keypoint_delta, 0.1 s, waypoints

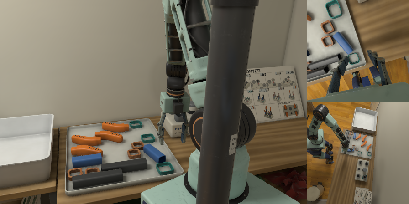R 79 490 905, -1 100 6, 98 0 21, 74. Base. Camera 608, 0 35 94, 100 -1 0

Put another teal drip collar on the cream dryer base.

R472536462502500490502500489 B500500500
